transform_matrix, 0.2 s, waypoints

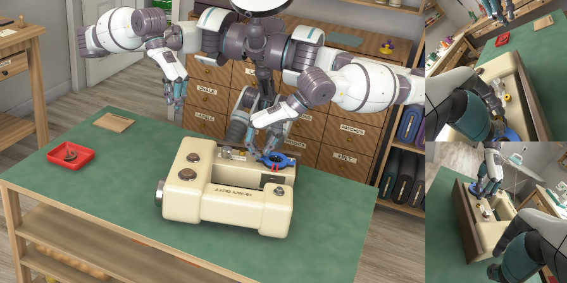R 687 -70 204, 1 0 -100, 46 89 0, 5, tips 22 40 153, 24 77 155, 9 54 93. L 702 233 137, 2 -1 -100, -52 86 -2, 6, tips 23 -42 153, 34 -70 155, 8 -68 155. Base. Camera 1873 537 874, -80 -31 -52, -41 91 8
right matrix: -0.885 0.465 0.005 0.687 0.465 0.885 -0.004 -0.070 -0.007 -0.001 -1.000 0.204; gripper: 0.005; thumb: 0.022 0.040 0.153; index: 0.024 0.077 0.155; middle: 0.009 0.054 0.093
left matrix: -0.856 -0.516 0.018 0.702 -0.516 0.857 -0.008 0.233 -0.011 -0.016 -1.000 0.137; gripper: 0.006; thumb: 0.023 -0.042 0.153; index: 0.034 -0.070 0.155; middle: 0.008 -0.068 0.155
base: 0.000 0.000 0.000

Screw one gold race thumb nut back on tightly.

right matrix: -0.885 0.465 0.005 0.687 0.465 0.885 -0.004 -0.070 -0.006 -0.002 -1.000 0.205; middle: 0.009 0.054 0.092
left matrix: -0.989 -0.149 -0.005 0.701 -0.149 0.989 -0.018 0.233 0.008 -0.017 -1.000 0.136; gripper: 0.000; thumb: 0.021 -0.057 0.148; index: 0.032 -0.059 0.151; middle: 0.008 -0.059 0.151
